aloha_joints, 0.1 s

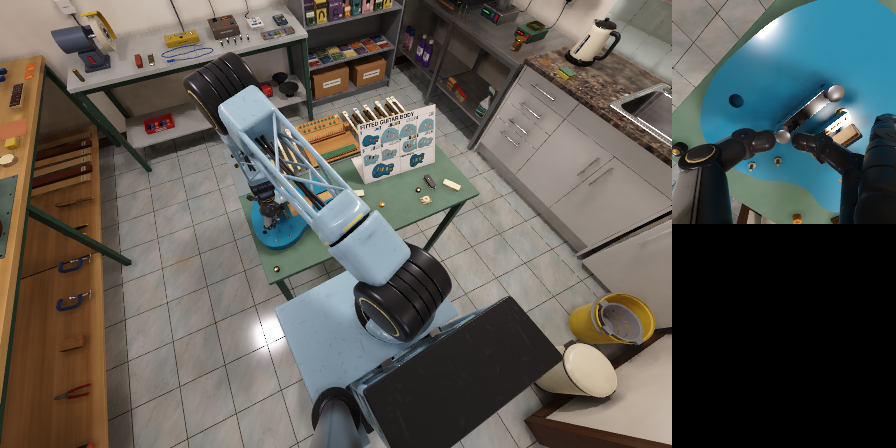R joints -17 66 -7 102 20 12 42, 668 115 75, 3 -3 -100, 68 -73 4, 18, tips 0 -22 158, 30 120 162, 0 19 160, -30 120 161. Torso joints 824. Camera -2 172 1117, 43 -23 -87, -48 -88 0
[-0.299, 1.146, -0.118, 1.785, 0.341, 0.207, 0.738, 0.12, 0.000, -0.022, 0.158, 0.030, 0.120, 0.162, 0.000, 0.019, 0.160, -0.030, 0.120, 0.161, 0.824]

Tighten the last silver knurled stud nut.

[-0.227, 1.140, -0.040, 1.790, 0.090, 0.186, 0.415, 0.12, 0.000, -0.022, 0.158, 0.030, 0.123, 0.158, 0.000, 0.019, 0.160, -0.030, 0.125, 0.157, 0.824]
